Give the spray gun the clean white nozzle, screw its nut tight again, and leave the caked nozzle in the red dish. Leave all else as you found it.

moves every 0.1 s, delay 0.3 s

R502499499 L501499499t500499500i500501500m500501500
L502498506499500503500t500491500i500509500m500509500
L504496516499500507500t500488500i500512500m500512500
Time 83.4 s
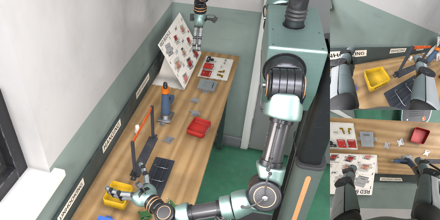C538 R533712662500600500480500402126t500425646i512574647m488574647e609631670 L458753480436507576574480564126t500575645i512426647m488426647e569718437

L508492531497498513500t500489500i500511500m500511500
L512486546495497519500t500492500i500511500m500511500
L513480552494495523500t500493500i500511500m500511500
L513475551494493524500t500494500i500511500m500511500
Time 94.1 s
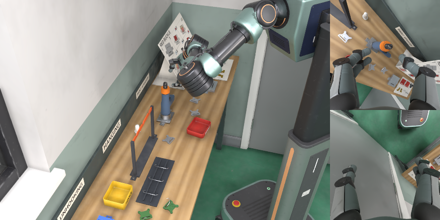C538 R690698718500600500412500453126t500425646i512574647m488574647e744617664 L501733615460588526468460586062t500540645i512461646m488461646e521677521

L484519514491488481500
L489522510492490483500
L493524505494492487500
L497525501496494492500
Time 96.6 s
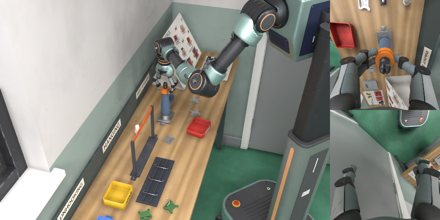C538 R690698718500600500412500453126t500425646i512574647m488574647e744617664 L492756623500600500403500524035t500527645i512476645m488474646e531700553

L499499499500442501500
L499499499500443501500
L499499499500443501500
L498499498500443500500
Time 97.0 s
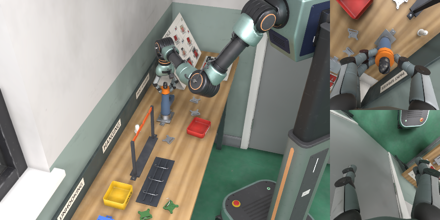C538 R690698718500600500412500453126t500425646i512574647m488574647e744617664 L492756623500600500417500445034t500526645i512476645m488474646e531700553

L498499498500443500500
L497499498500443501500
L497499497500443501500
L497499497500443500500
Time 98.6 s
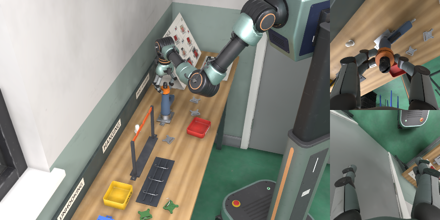C538 R690698719500600500412500453126t500425646i512574647m488574647e745618664 L492755624499600501573500569035t500527645i512476646m488475646e531700553

L502497496500447500500
L502497496500466500500
Lt500477491i500513496m500516495
L502497497499498500500
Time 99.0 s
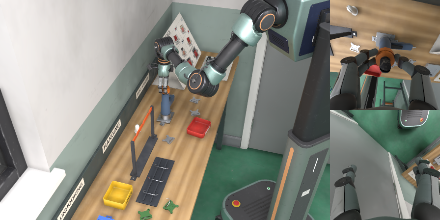C538 R689698719500600500412500453126t500425646i512574647m488574647e745618664 L491755623499600501500499600034t500528646i512477645m488475646e530700553

hold
hold
L502497497500502500500t500482495i500510497m500512497
L502498497500503500500t500494499i500503499m500504499
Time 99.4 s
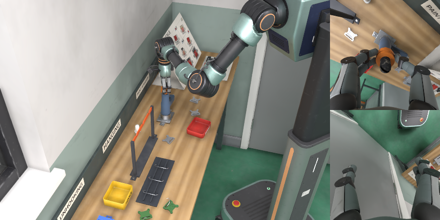C538 R690698719500600500412500453126t500425646i512574647m488574647e745617664 L491755623499600500478500598035t500528645i512477646m488475646e531700553

L503499498500505500500t500501500i500499500m500499500
L503500498500510500500t500502500i500498500m500498500
L502500498500528499500t500502500i500497500m500496500
L501500499500547499500t500503500i500496500m500495500
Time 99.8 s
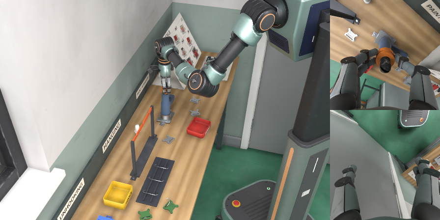C538 R690698718500600500412500453126t500425646i512574647m488574647e745617664 L491755623499600500481500598036t500529646i512477646m488475646e531700553

L500500499500556500500t500503499i500493500m500494500
L500499499500558500500
L500499499500557500500t500501500i500495501
L500499499500557500500
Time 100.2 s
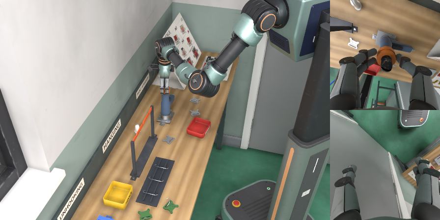C538 R690698718500600500412500453126t500425646i512574647m488574647e744617664 L492755623500600500528500596044t500533646i512473646m488471646e531700553

L501499499500558500500t500499500
L501499499500557500500
L500499499500558500500
L500500499500557500500
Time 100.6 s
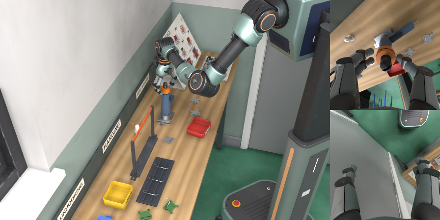C538 R690698718500600500412500453126t500425646i512574647m488574647e744617664 L492755623500600500590500543050t500535646i512467647m488468646e531700553

L500500499500556500500
L500499499500557499500
L500499499500557499500
L500499499500557500500
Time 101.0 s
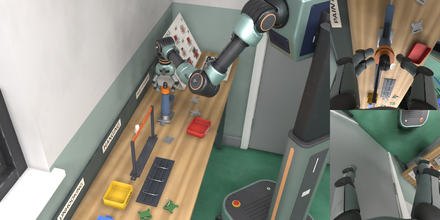C538 R690698718500600500412500453126t500425646i512574647m488574647e744617664 L492755623499600500592500462050t500534645i512467647m488468646e531701553

L500499499501557500500
L500499499500557500500
L500499498500558500500
L500499499500558500500
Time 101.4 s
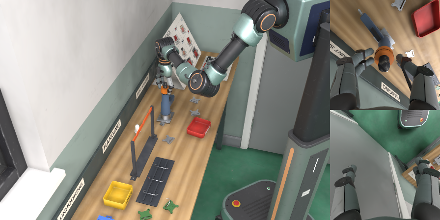C538 R690698718500600500412500453126t500425646i512574647m488574647e744617664 L492755623500600500534500406050t500534645i512467647m488468646e531700553

L500499499500558500500
L500500499500558500500
L500500499500557500500
L500499499500554500500
